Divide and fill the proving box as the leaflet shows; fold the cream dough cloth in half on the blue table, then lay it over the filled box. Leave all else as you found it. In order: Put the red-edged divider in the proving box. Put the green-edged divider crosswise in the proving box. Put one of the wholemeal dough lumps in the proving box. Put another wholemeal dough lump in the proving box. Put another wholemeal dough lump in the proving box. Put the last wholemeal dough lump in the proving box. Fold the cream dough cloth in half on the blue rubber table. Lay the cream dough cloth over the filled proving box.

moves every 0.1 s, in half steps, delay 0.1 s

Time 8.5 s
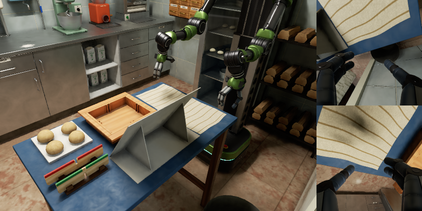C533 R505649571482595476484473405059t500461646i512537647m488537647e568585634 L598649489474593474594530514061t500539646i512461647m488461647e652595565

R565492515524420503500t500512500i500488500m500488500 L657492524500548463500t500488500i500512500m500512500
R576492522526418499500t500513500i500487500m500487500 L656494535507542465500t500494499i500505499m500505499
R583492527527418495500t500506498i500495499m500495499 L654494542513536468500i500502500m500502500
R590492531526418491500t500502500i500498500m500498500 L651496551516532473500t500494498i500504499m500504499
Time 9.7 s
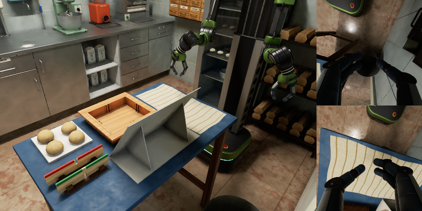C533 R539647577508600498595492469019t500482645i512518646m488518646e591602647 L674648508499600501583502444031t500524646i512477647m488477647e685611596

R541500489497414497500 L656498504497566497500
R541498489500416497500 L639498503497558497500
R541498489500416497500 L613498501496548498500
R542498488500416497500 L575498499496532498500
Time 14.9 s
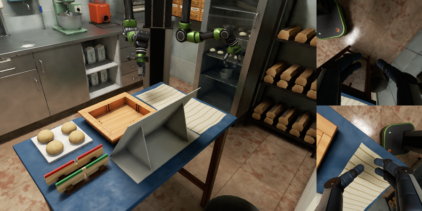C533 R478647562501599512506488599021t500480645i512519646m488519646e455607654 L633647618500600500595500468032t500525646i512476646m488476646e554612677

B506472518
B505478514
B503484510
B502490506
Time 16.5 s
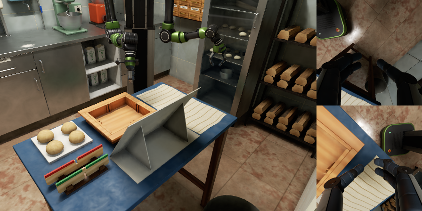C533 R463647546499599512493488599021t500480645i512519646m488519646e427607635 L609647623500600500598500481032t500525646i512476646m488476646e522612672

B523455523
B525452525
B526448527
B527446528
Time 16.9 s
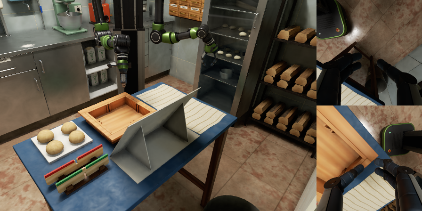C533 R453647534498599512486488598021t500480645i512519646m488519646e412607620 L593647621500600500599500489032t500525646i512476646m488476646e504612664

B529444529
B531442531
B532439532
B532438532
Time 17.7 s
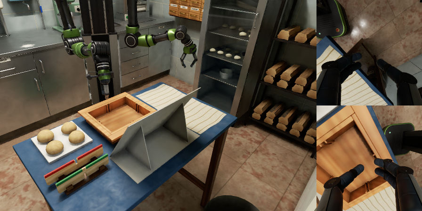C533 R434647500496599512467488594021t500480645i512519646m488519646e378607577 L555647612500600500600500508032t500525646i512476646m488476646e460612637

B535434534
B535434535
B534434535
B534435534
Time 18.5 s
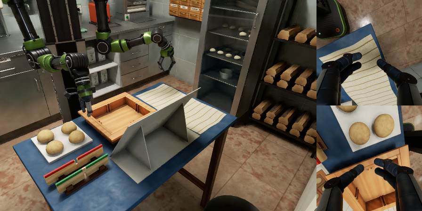C533 R421647459494599511448488585021t500480645i512519646m488519646e350607523 L516647594500600500596500528032t500525646i512476646m488476646e418612599

B530441530
B529444529
B528446528
B527448527
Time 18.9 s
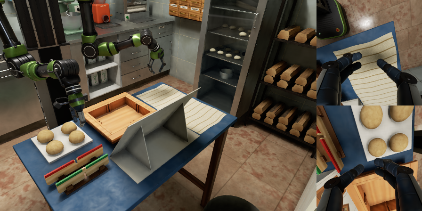C533 R418647440493599510441488580021t500480645i512519646m488519646e341607497 L500647583500600500593500537032t500525646i512476646m488476646e402612579

B525452525
B523455523
B521458522
B520461521
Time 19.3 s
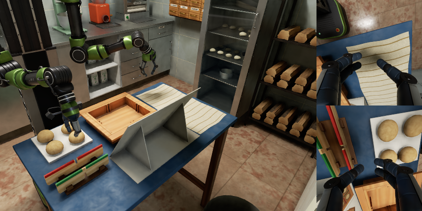C533 R417647425492599509435488575021t500480645i512519646m488519646e336607475 L488647573500600500590500544032t500525646i512476646m488476646e390612561

B518465518
B515469516
B513473514
B512477512
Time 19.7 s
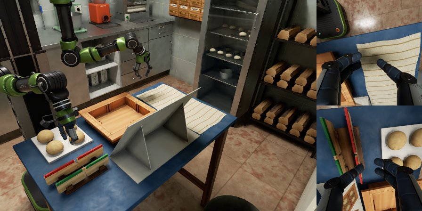C533 R417647414491599509431488571021t500480645i512519646m488519646e333607459 L480647566500600500587500549032t500525646i512476646m488476646e382612548

B510481510
B507485508
B505489505
B503494503
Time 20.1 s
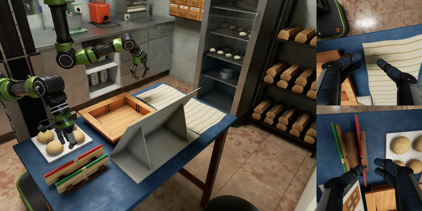C533 R417647408491599509429488569021t500480645i512519646m488519646e332607450 L476647562500600500586500551032t500525646i512476646m488476646e378612540

hold
hold
R507520502
R514544498500502500500
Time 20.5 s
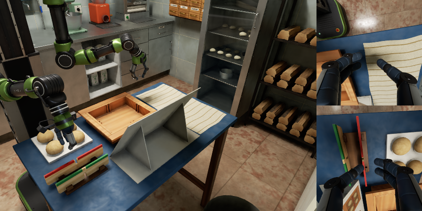C533 R417647408491599509429488569021t500480645i512519646m488519646e332607448 L475647562500600500586500551032t500525646i512476646m488476646e377612539

R520570496
R519586494500504500500
R513598497
R506600500
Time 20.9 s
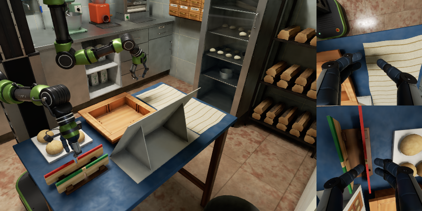C533 R421658407491599509430487570021t500480645i512519646m488519646e334606448 L476647562500600500586500551032t500525646i512476646m488476646e378612539

R500590503
R497572503
R497544500
R497522500
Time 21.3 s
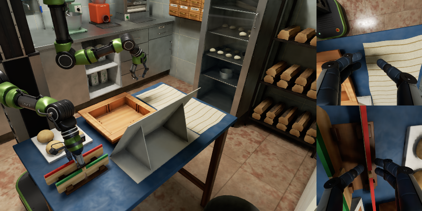C533 R421673407490599509430487571021t500480645i512519646m488519646e335606447 L476647562500600500586500551032t500525646i512476646m488476646e378612539

hold
R497500500
hold
hold
hold
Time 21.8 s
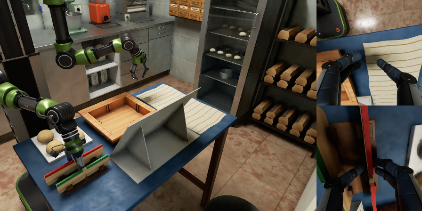C533 R421675407491599509430487571021t500480645i512519646m488519646e335606447 L476647562500600500586500551032t500525646i512476646m488476646e378612539

Rt500503500i500496500m500496500
Rt500504500i500495500m500495500
Rt500504500
Rt500504500i500495500m500495500
Rt500504500i500495500m500495500
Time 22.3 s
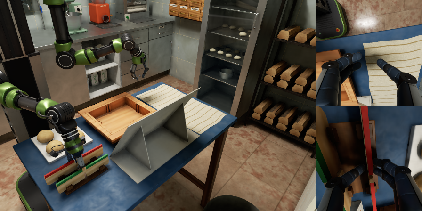C533 R421675407491599509430487571014t500484645i512515646m488515646e335606447 L476647562500600500586500551032t500525646i512476646m488476646e378612539

Rt500504500i500495500m500495500
Rt500504500i500495500m500495500
Rt500504500i500495500m500495500
Rt500499500i500495500m500495500
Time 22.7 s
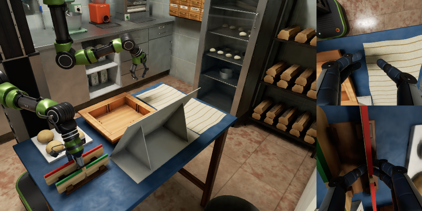C533 R421675407491599509430487571005t500488645i512510647m488510647e335606447 L476647562500600500586500551032t500525646i512476646m488476646e378612539

Rt500505498i500495498m500495498
Rt500517491i500487493m500487493
Rt500528483i500480488m500480488
R497494500t500529482i500479488m500479488
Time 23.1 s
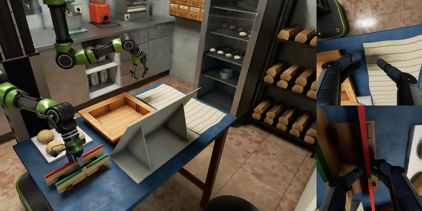C533 R421675407491599509430487571001t500489645i512507646m488507647e335606447 L476647562500600500586500551032t500525646i512476646m488476646e378612539

R497468500
R498436501t500526484i500478488m500478488
R503406513
R510396531
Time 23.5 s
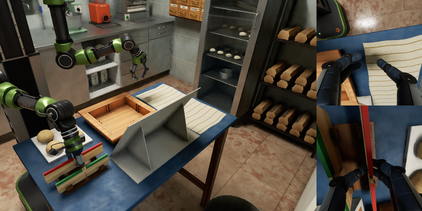C533 R421671407491599509430488571000t500491644i512507646m488507646e334606447 L476647562500600500586500551032t500525646i512476646m488476646e378612539

R524418569
R538450604500500500500
R547480633
R552496645
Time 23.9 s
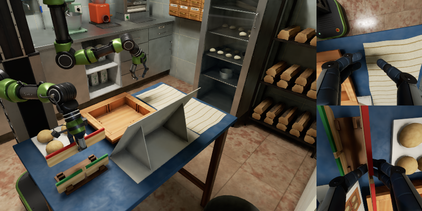C533 R425657416491599508430488571000t500491644i512507646m488507646e335606450 L476647562500600500586500551032t500525646i512476646m488476646e378612539

R555502648
R555504648
R555504648
R555504648
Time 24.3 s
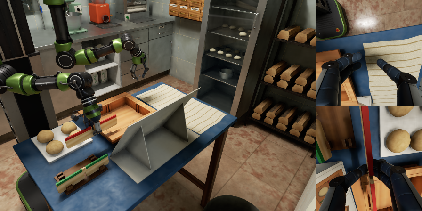C533 R434657440491599508430488571000t500491643i512507646m488507646e341604456 L476647562500600500586500551032t500525646i512476646m488476646e378612539

R553504649
R553504649
R553504649
R552504642
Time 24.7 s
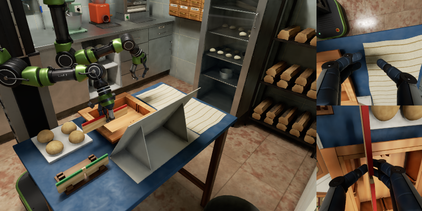C533 R444658465491599508430488571000t500491643i512507646m488507646e351599465 L476647562500600500586500551032t500525646i512476646m488476646e378612539

R545502624
R534500599
R519498563
R507498530
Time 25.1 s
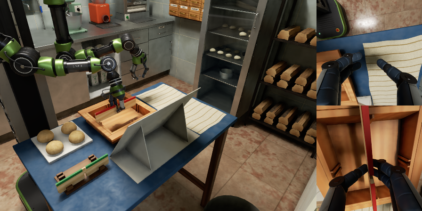C533 R452659487491599508430488571000t500491643i512507646m488507646e362591474 L476647562500600500586500551032t500525646i512476646m488476646e377612539

Rt500525485i500478487m500478487
hold
hold
hold
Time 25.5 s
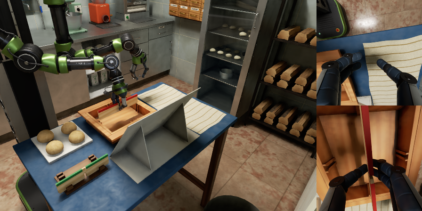C533 R454659491491599508430488571000t500491644i512507646m488507646e363589476 L476647562500600500586500551032t500525646i512476646m488476646e377612539

R497508503502498499500
R495516504
R495524504
R497526503
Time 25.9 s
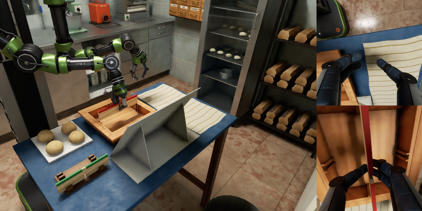C533 R454660491491599509430488570000t500491644i512507646m488507646e363589476 L476647562500600500586500551032t500525646i512476646m488476646e377612539

R497528500500500500500
R497526500
R497518500
hold
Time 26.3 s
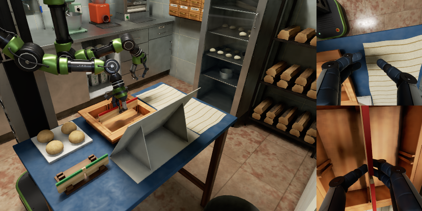C533 R454665491491599509430487570000t500491644i512507646m488507646e365588476 L476647562500600500586500551032t500525646i512476646m488476646e377612539

hold
hold
hold
R497518500
R497536500
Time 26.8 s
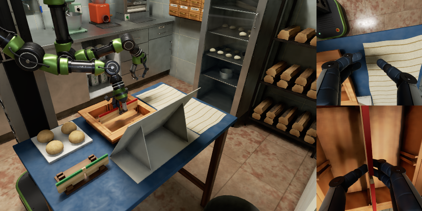C533 R454666491491599509430487570000t500491644i512507646m488507646e365587477 L476647562500600500586500551032t500525646i512476646m488476646e377612539

R497548500
R497546500
R497532500
hold
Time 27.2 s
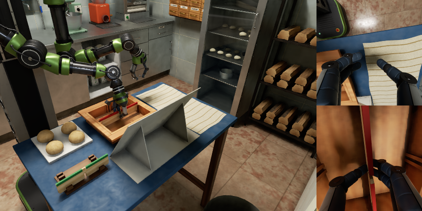C533 R454673491491599509430487570000t500491643i512507646m488507646e368584477 L476647562500600500586500551032t500525646i512476646m488476646e377612539

hold
hold
hold
Rt500525486i500477487m500477487
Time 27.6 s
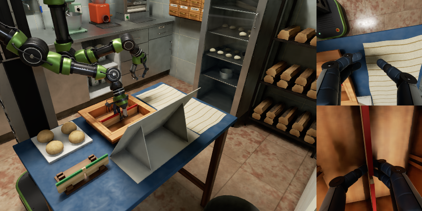C533 R454675491491599509430487570000t500491643i512507646m488507646e370582478 L476647562500600500586500551032t500525646i512476646m488476646e377612539

Rt500513494i500488494m500488494
R496496498t500500499i500499500m500499500
R496480498t500499500i500501500m500501500 L490494488500506500500
R496452498t500498500i500503500m500503500 L477490467500514500500
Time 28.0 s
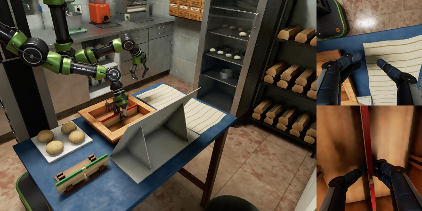C533 R454675491491599509430487570002t500489644i512508646m488508646e370582478 L476647562500600500586500551032t500525646i512476646m488476646e377612539

R497422500t500497500i500504500m500504500 L461484439500526500500
R495398497t500492501i500509500m500509500 L446478412500536500500
R488396473 L435472393500544500500
R479412439 L430470384500550500500
